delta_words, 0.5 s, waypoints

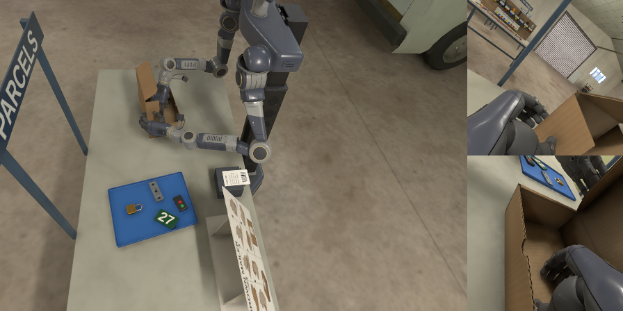R -210 1100 1061, 0 100 -1, -24 -1 -97, 39, tips 15 21 124, 21 75 125, 4 76 125, -13 77 122, -27 79 109. L -235 960 890, -40 17 90, 91 4 40, 28, tips 16 -32 122, 21 -73 125, 4 -77 124, -13 -77 122, -28 -79 109. Base. Camera 1117, 12 80 58, 99 -15 0

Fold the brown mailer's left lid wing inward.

R right 1 down 8 away 2 tipaway 1 open 3t500497501i500501500m500500500r500500500l500501500 L left 14 down 1 away 20 cw 2 close 28t501486497i500516497m501511499r500511500l500512500 B500500500
